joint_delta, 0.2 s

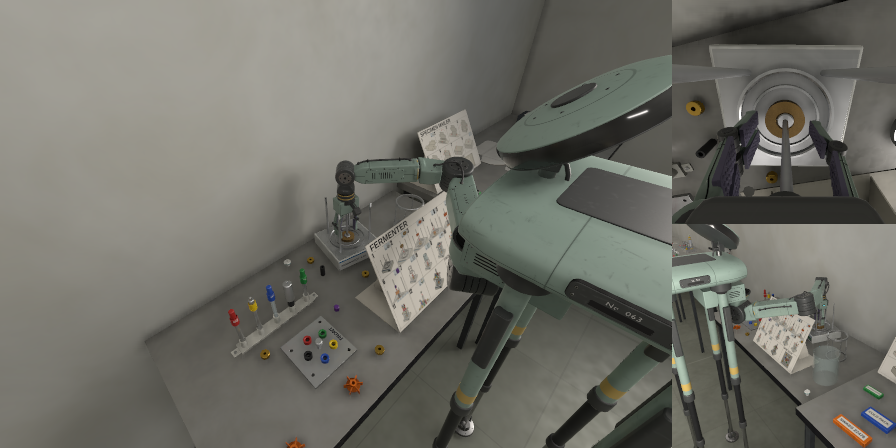R joints 56 102 -90 101 102 -88 56, 735 -42 95, 0 0 -100, -20 -98 0, 64. Torso joints 615. Base. Camera 31 601 862, 61 -51 -61, -67 -74 -4

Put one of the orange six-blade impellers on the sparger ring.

R497539537478544465490498 T499 B500500500
